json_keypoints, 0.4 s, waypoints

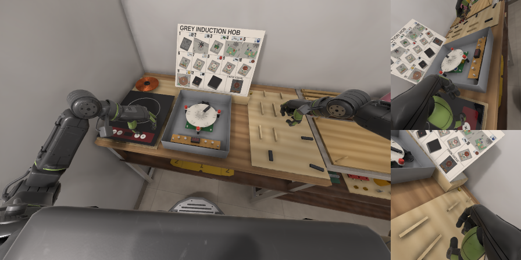R 491 -382 98, 2 -2 -100, 98 19 2, 12, tips 18 28 106, 17 66 108, 6 43 74, -10 40 66, -21 39 60. L 399 222 109, 3 -1 -100, -59 81 -3, 37, tips 15 -21 124, 23 -73 125, 7 -72 125, -10 -40 66, -22 -39 60. Base. Head 3 55. Camera 94 3 551, 57 3 -82, 5 -100 0
{"right": {"points": [488.3, -380.2, 217.6, 475.2, -385.1, 97.3, 506.4, -379.1, 97.9], "thumb": [17.5, 28.0, 106.3], "index": [17.5, 66.3, 107.7], "middle": [6.3, 43.4, 73.8], "ring": [-9.9, 40.1, 66.0], "little": [-21.5, 39.0, 59.7]}, "left": {"points": [394.4, 223.8, 228.5, 381.7, 245.1, 107.7, 415.4, 199.3, 109.5], "thumb": [14.9, -20.7, 124.3], "index": [23.2, -72.7, 125.4], "middle": [6.6, -72.3, 124.8], "ring": [-10.3, -40.1, 65.8], "little": [-21.7, -38.8, 59.5]}, "base": [0.0, 0.0, 0.000], "head": [0.048, 0.957]}

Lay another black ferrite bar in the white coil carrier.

{"right": {"points": [455.2, -499.2, 190.9, 439.1, -499.8, 71.0, 470.9, -500.7, 70.9], "thumb": [17.5, 27.3, 106.3], "index": [18.1, 66.7, 107.6], "middle": [6.3, 43.6, 73.8], "ring": [-9.9, 40.1, 66.2], "little": [-21.2, 39.1, 59.8]}, "left": {"points": [394.4, 223.7, 228.3, 381.8, 244.9, 107.4, 415.4, 199.1, 109.2], "thumb": [14.9, -20.8, 124.0], "index": [23.2, -73.3, 125.3], "middle": [6.7, -72.4, 124.8], "ring": [-10.3, -40.0, 65.7], "little": [-21.4, -38.7, 59.6]}, "base": [0.0, 0.1, 0.000]}
